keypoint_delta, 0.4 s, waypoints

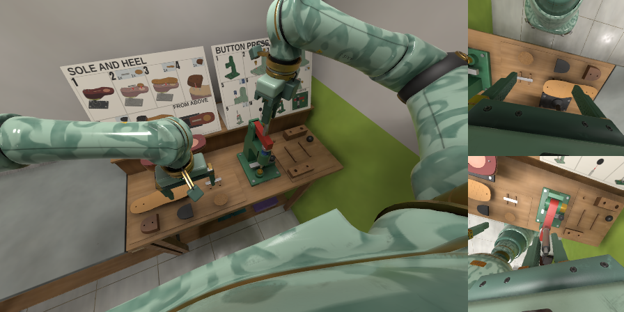R 98 289 345, -2 100 1, 65 0 76, 23. L -121 421 189, 0 100 0, -94 0 -35, 110. Base. Camera 603, 0 81 59, 100 0 0

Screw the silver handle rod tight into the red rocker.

R499500499504500522499500481 L500500500 B500500500
